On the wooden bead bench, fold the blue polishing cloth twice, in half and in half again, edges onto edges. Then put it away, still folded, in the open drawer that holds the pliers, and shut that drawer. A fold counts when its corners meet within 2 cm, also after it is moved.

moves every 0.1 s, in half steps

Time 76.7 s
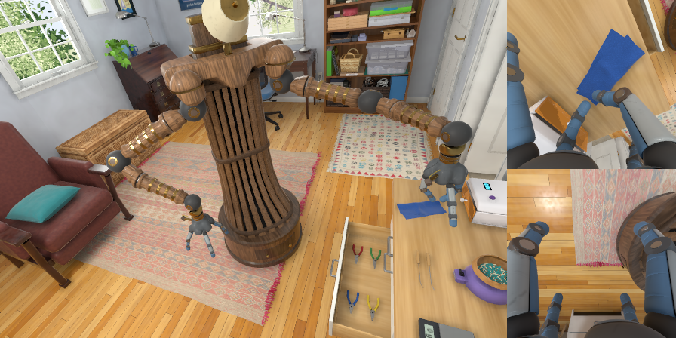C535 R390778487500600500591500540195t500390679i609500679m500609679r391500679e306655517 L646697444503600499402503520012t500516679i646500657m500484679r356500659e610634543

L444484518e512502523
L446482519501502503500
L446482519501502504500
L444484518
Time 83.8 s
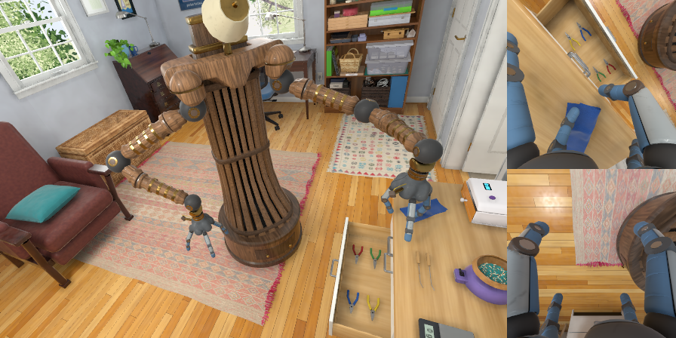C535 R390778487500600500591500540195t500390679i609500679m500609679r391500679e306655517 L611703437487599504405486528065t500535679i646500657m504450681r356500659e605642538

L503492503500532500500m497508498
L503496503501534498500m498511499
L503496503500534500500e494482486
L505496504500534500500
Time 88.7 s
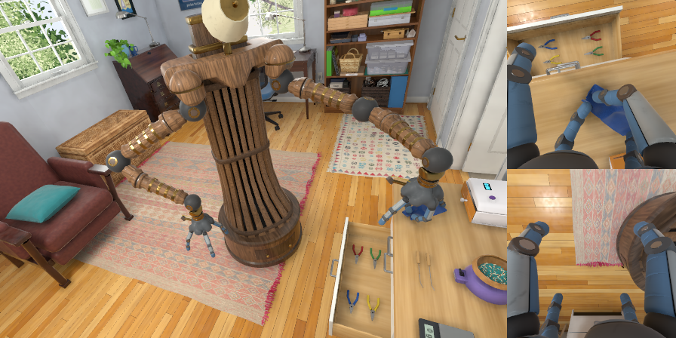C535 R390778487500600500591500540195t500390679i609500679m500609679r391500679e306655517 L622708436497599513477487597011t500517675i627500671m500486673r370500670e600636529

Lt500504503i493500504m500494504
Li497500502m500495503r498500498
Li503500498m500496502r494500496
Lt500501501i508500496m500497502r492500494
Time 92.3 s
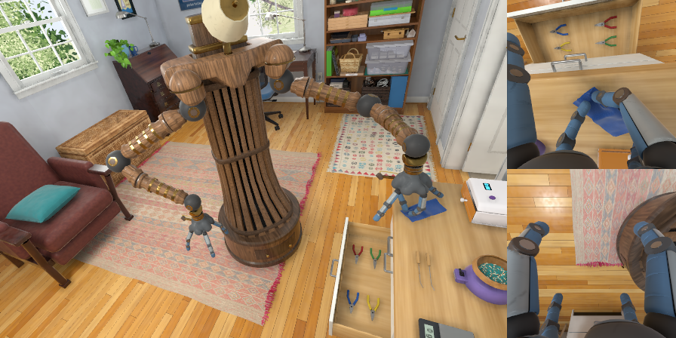C535 R390778487500600500591500540195t500390679i609500679m500609679r391500679e306655517 L621707441503599488470512595010t500514678i645500659m500484678r353500657e613644553

L498506499t500509502i501500498m500496500
L499506497502500501500t500516502m500490500
L501506496504500501500t500519502m500489500
L501506496504500501500t500519503i501500500
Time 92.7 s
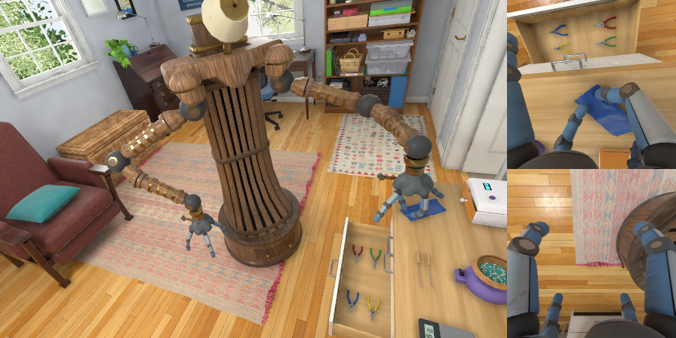C535 R390778487500600500591500540195t500390679i609500679m500609679r391500679e306655517 L621707440503599490470510595030t500525677i645500657m500475678r354500657e612644551

L499506496t500515503i500500501
L499506496502500501500t500512504i500500501
L501506496504500501500
L501508496t500508504
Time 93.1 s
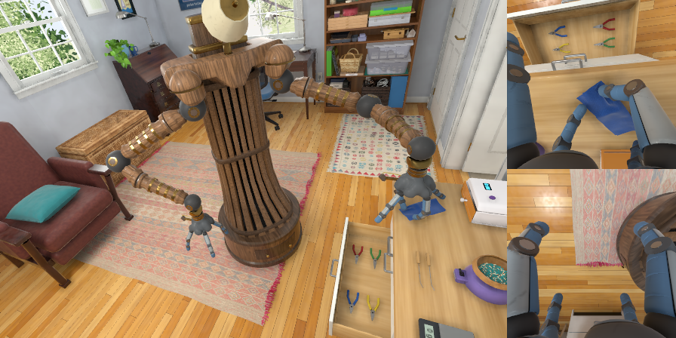C535 R390778487500600500591500540195t500390679i609500679m500609679r391500679e306655517 L621707439502600493470507595040t500532678i645500659m500472678r354500657e611642548

L499508496t500506504i501500499
L501508498
Lt500503503
Lt500502502
Lt500501502
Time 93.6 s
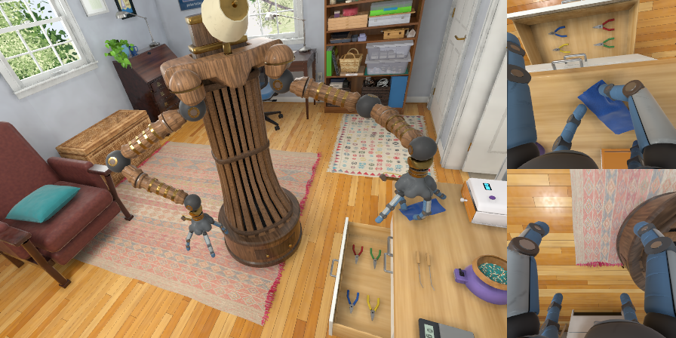C535 R390778487500600500591500540195t500390679i609500679m500609679r391500679e306655517 L621707438502600494470507595040t500532680i645500659m500472678r354500657e610642547

Lt500500502
L500512500498500499500
Lt500500501
Lt500500501
L500508500t500500501
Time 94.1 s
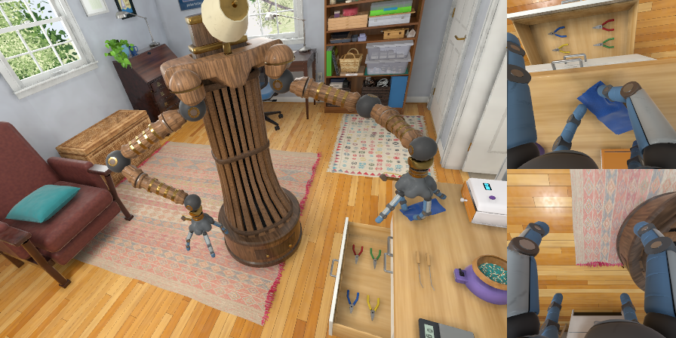C535 R390778487500600500591500540195t500390679i609500679m500609679r391500679e306655517 L621707438502600494470506595037t500529680i645500659m500472678r354500657e610642546

L500500500
L500490500t500501500
L497482501t500500499
L497478503t500499499
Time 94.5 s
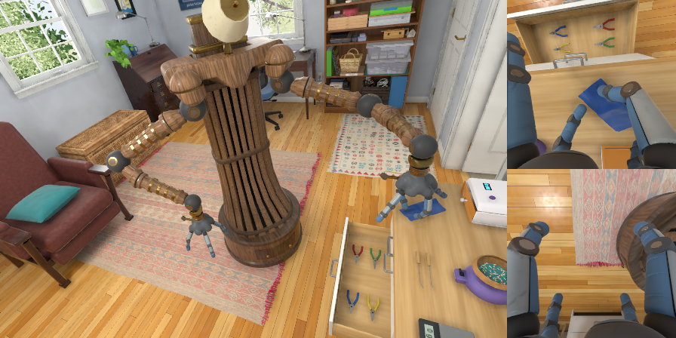C535 R390778487500600500591500540195t500390679i609500679m500609679r391500679e306655517 L621704438502600493470507595037t500529680i645500659m500472678r354500657e611641547

Lt500498499
L499496502
hold
hold
L497500503t500496500m500503501
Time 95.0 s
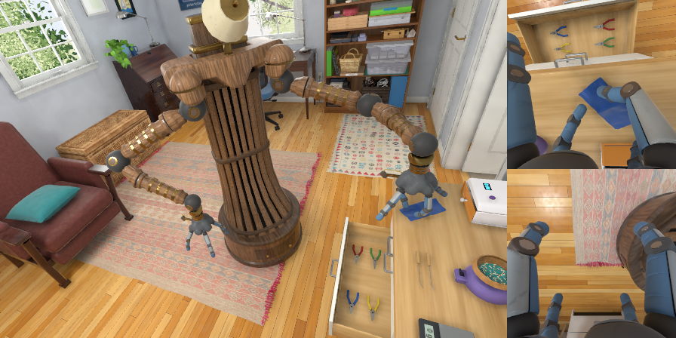C535 R390778487500600500591500540195t500390679i609500679m500609679r391500679e306655517 L621703438502600493470507595035t500528679i645500659m500472679r354500657e611640547

L496498507502502501500t500490500m500509501
L495498509t500498499m500502499
L495496509502502501500t500494497i499500500m500509496r502500502
L495498509503502499500t500495500i501500498m500505500r501500500
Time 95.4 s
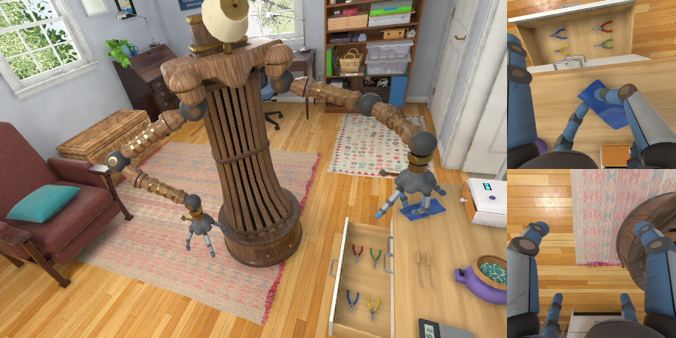C535 R390778487500600500591500540195t500390679i609500679m500609679r391500679e306655517 L621702440502600494472506596021t500520677i642500661m500480677r355500658e611640548

L496498507503502499500t500497501m500503501e501488498
L496496507502504501500t500498501m500502501
L495494509t500497498i505500496m500505497r497500497
L495496509502502501500t500492496i502500499m500512494r499500499
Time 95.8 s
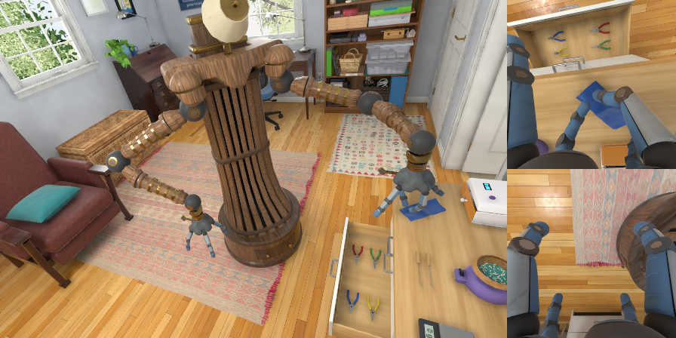C535 R390778487500600500591500540195t500390679i609500679m500609679r391500679e306655517 L620701441502600496474505596011t500516678i642500662m500485677r360500663e612639548

L496498507502502501500t500499500i505500495m500501500r495500495
L496498507502502501500t500498499i501500499m500504498r496500497
L496498507502502501500t500495497i495500504m500508495r500500499
L496498505t500502501i502500498m500498501r494500495
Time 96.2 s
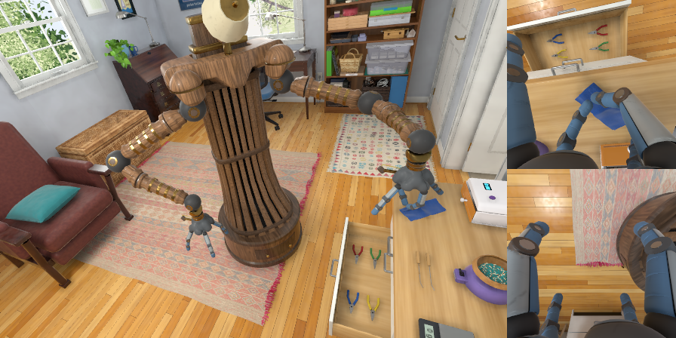C535 R390778487500600500591500540195t500390679i609500679m500609679r391500679e306655517 L619701442501600497475503597000t500510675i641500662m500492673r360500662e612639549

Lt500500501i499500501m500500501r499500499
Lt500497499i494500505m500503499r506500505
Li492500506m500506496
Lt500507503i505500496m500491504r495500496
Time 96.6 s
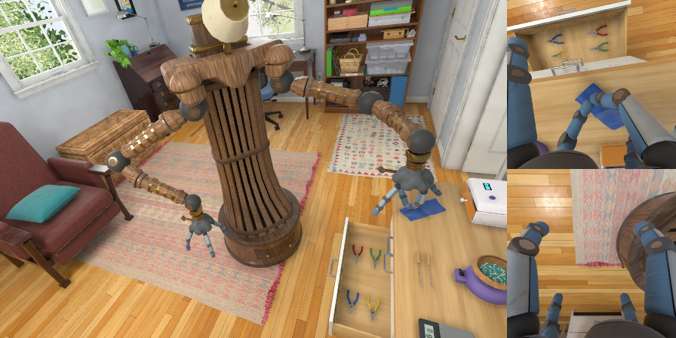C535 R390778487500600500591500540195t500390679i609500679m500609679r391500679e306655517 L619701442501600497475503597000t500510675i636500665m500493674r365500667e612639549

L497504501r493500494
L497506501t500507503
L497508501r495500496
L497508501
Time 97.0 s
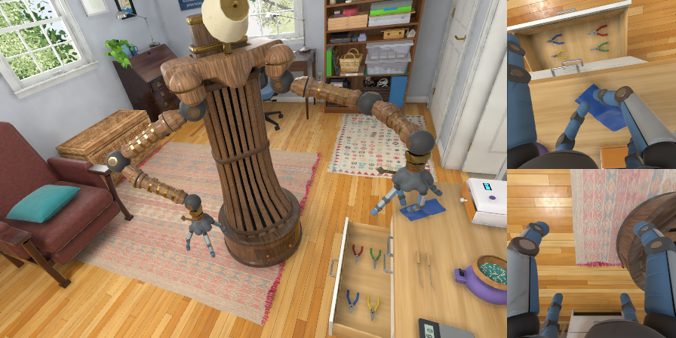C535 R390778487500600500591500540195t500390679i609500679m500609679r391500679e306655517 L619702442501600497475503597016t500518679i644500659m500482679r360500663e612639549

L498508499
L498506499500498500500r495500496
L499504502
hold
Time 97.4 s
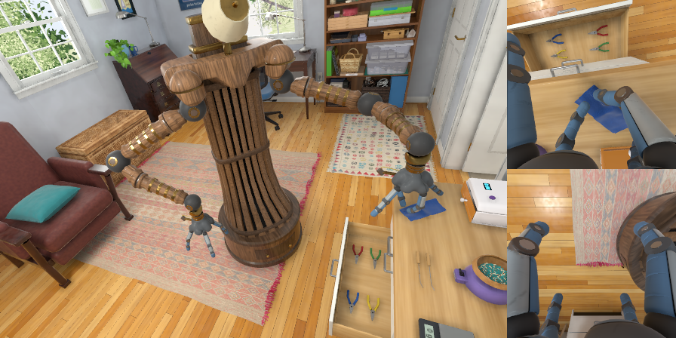C535 R390778487500600500591500540195t500390679i609500679m500609679r391500679e306655517 L619703442501600497474503597016t500518679i644500659m500482679r355500658e612640548

hold
L497500501
L497502501
L498510499
L498516499502500501500
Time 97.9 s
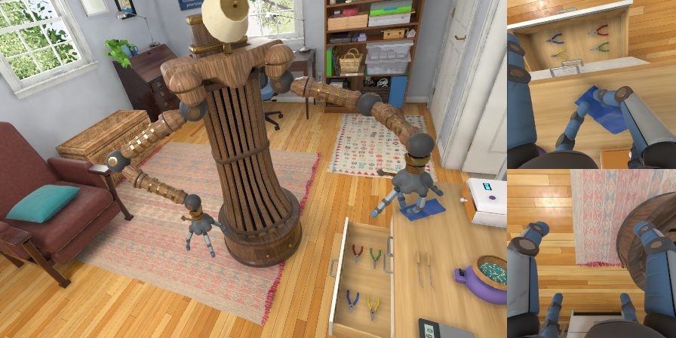C535 R390778487500600500591500540195t500390679i609500679m500609679r391500679e306655517 L619704442501600497474503597016t500518679i644500659m500482679r354500658e612640548

L498518499
L498516499
L499512502
L499510502
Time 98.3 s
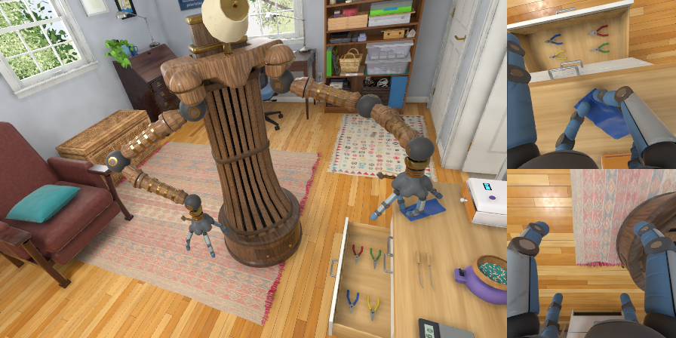C535 R390778487500600500591500540195t500390679i609500679m500609679r391500679e306655517 L619707442500600498474502597016t500517678i644500659m500482679r354500658e611642547

hold
hold
L501506498t500505501m500497500
L501506496t500512501m500490500
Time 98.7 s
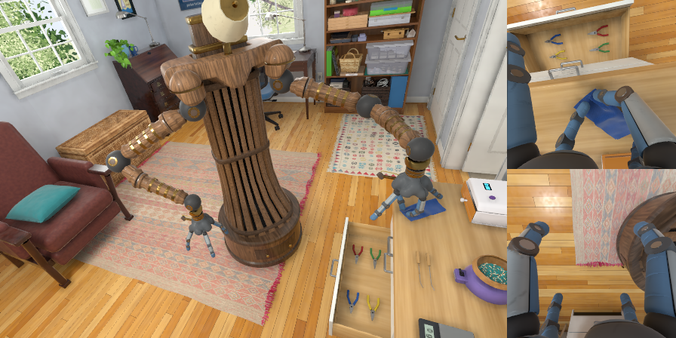C535 R390778487500600500591500540195t500390679i609500679m500609679r391500679e306655517 L619707441500600498474502597018t500519678i644500659m500481678r354500658e611642547

L502506494t500514501m500487500
L501506496500500500500t500514501m500487500
L501504498t500512502m500490501
L501504496t500507502m500496501
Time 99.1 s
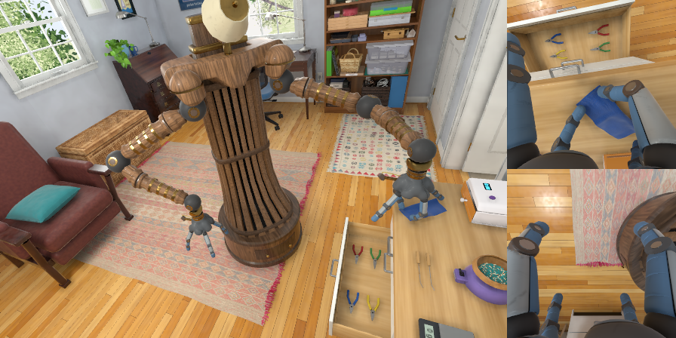C535 R390778487500600500591500540195t500390679i609500679m500609679r391500679e306655517 L619708440500600499474502597041t500530677i644500659m500469678r354500658e610642545

L501504496500500500500t500497500i499500500m500507498r503500502
Lt500490498i496500503m500515495r506500505
L500506500t500487496i493500506m500518493r508500506
Li493500505r508500506
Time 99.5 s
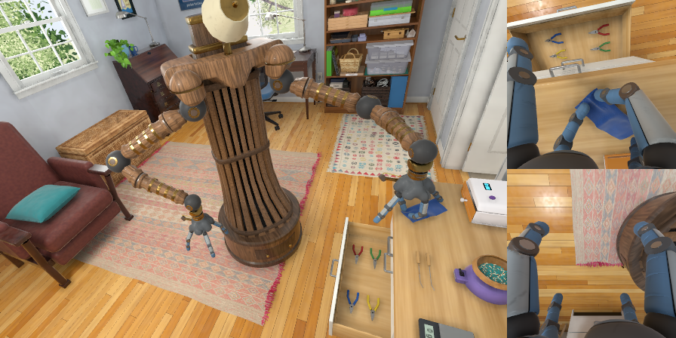C535 R390778487500600500591500540195t500390679i609500679m500609679r391500679e306655517 L620708439500600499474501597015t500519674i636500666m500484673r361500663e609641544

Li495500504m500506498r508500506
Lt500511505i511500491m500486507r492500494
Lt500511505i510500492
Lt500510505
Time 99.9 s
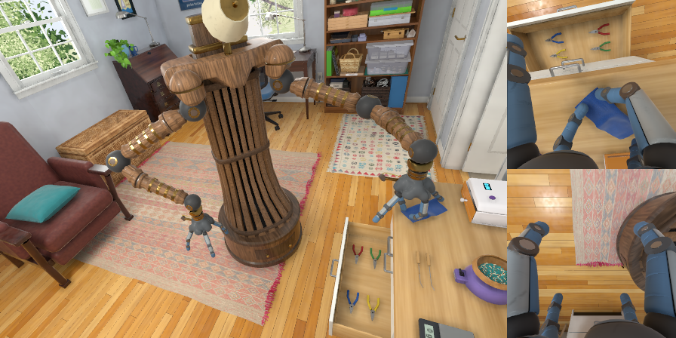C535 R390778487500600500591500540195t500390679i609500679m500609679r391500679e306655517 L620708439500600499474501597028t500524677i642500661m500476677r356500659e609641544

Lt500507504i504500496r497500497
L497502501t500507503i503500497m500495502
L497488501t500507503m500496502r499500499
L499474502500498500500t500507503r497500497e502480494
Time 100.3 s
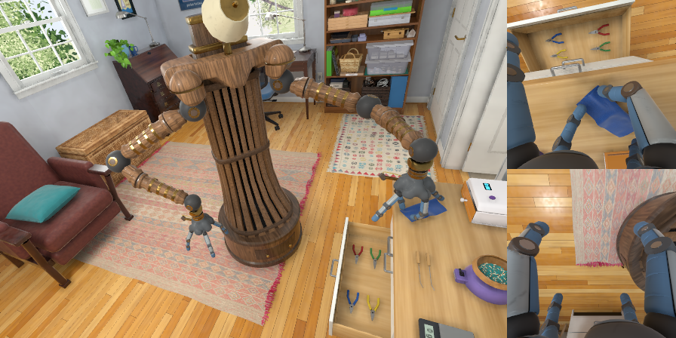C535 R390778487500600500591500540195t500390679i609500679m500609679r391500679e306655517 L619706439500600499474501597039t500530680i646500658m500471679r357500660e609641544

L503468503500492500500t500500501m500500501e502476492
L507470504500484500500t500497499m500501500e500480492
L511474504500476500500
L513476504500470500500t500498499m500501499
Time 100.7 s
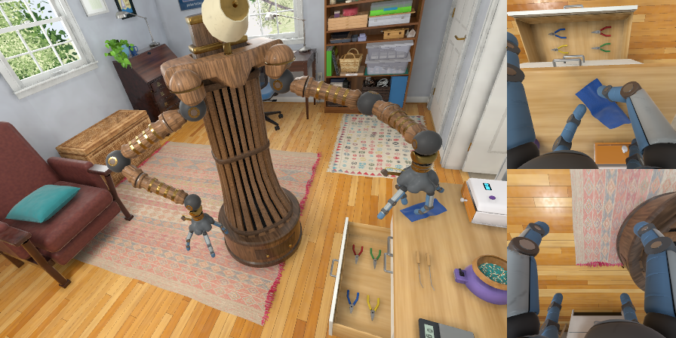C535 R390778487500600500591500540195t500390679i609500679m500609679r391500679e306655517 L622699440500600499460501592037t500528679i646500658m500472679r357500660e610637544

L513478504500466500500r496500496
L515478505502466501500
L515478505502468501500
L515478505500468500500
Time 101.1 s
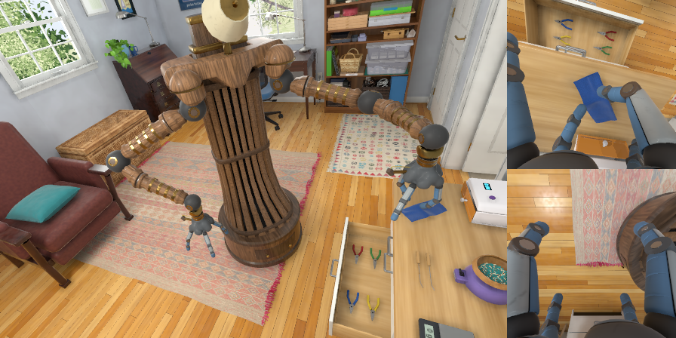C535 R390778487500600500591500540195t500390679i609500679m500609679r391500679e306655517 L625694440500600500438500578036t500528679i646500658m500472679r357500660e610635543

L515478505500466500500
L515480505500468500500e499482489
L508488502500482500500
hold
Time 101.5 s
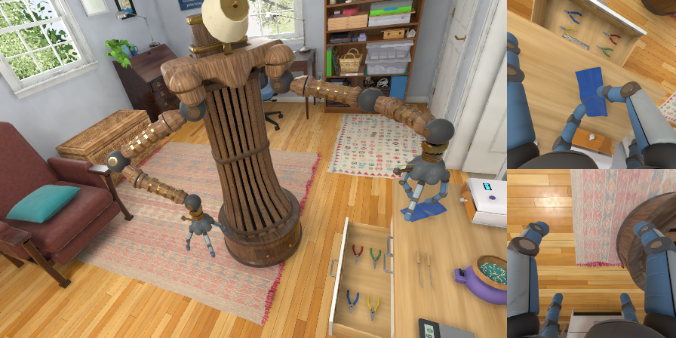C535 R390778487500600500591500540195t500390679i609500679m500609679r391500679e306655517 L628691441500600500424500565036t500528679i646500658m500472679r357500660e611633543

L497500501500500500500
hold
L499502502500498500500
L501508503500486500500
L505516504500472500500
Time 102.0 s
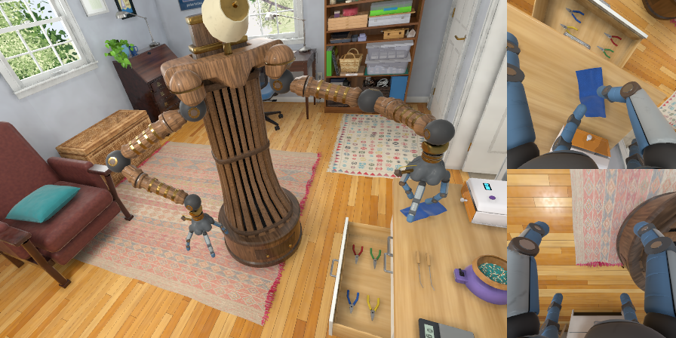C535 R390778487500600500591500540195t500390679i609500679m500609679r391500679e306655517 L628691441500600500421500562036t500528679i646500658m500472679r357500660e611633543

L508518502501466498500
L510518503501466498500
L508518502500468500500
L507518504498468499500e497506495
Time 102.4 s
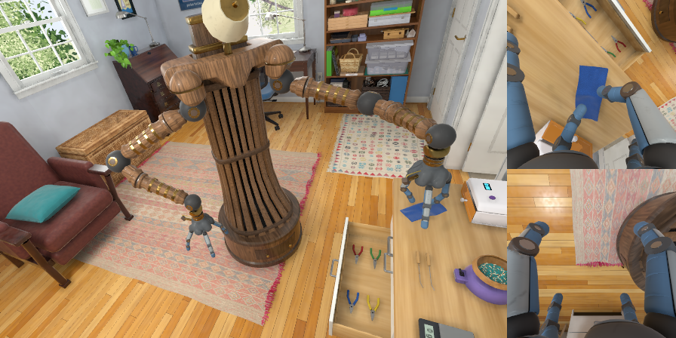C535 R390778487500600500591500540195t500390679i609500679m500609679r391500679e306655517 L630696441500600500407500536036t500528679i646500658m500472679r357500660e610636543

L507518504498466499500e497506495
L507518504500466500500e494508494
L506522502500472500500e494506494
L504522501501480498500
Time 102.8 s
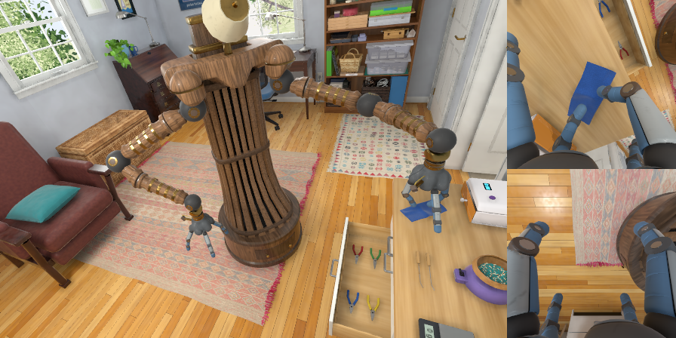C535 R390778487500600500591500540195t500390679i609500679m500609679r391500679e306655517 L632700441500600500401500515036t500528679i646500658m500472679r357500660e609638543

L501524503
L497526501498498499500
L499528502
L499526502
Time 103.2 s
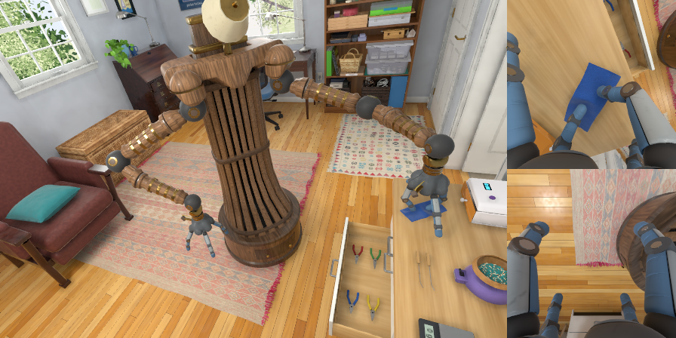C535 R390778487500600500591500540195t500390679i609500679m500609679r391500679e306655517 L633706441500600500401500510036t500528679i646500658m500472679r357500660e609641543

L497516501
hold
hold
L499504504500502500500
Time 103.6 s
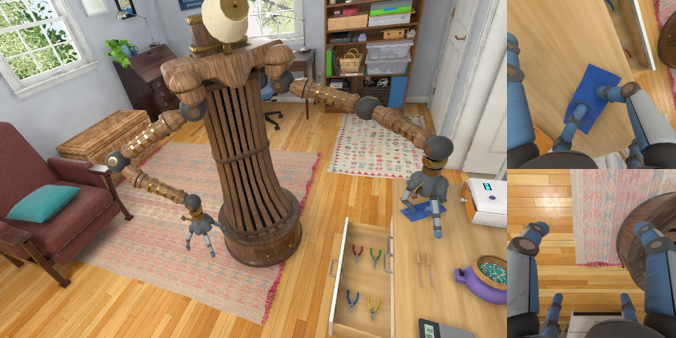C535 R390778487500600500591500540195t500390679i609500679m500609679r391500679e306655517 L632707441500600500401500510035t500527679i646500658m500473679r357500660e608642543

L500504521500510500500
L499504537500520500500
L500504546500522500500t500502501
L500504548500522500500
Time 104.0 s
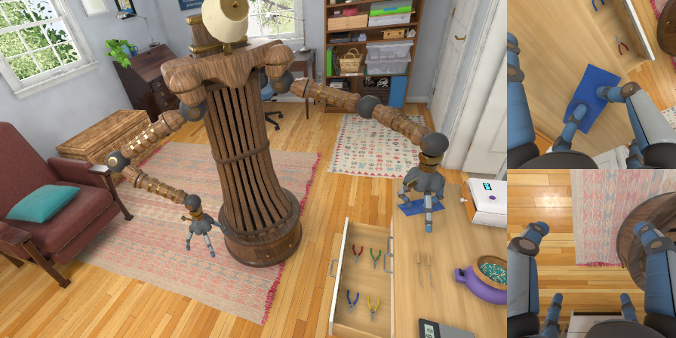C535 R390778487500600500591500540195t500390679i609500679m500609679r391500679e306655517 L632707449500600499403501524034t500527678i646500658m500473679r357500660e612644550

L500504546502524501500m500499501e517502539
L498504546502524501500e516500536
L498504546502522501500t500503501e513504538
L500504546502522501500e513502538
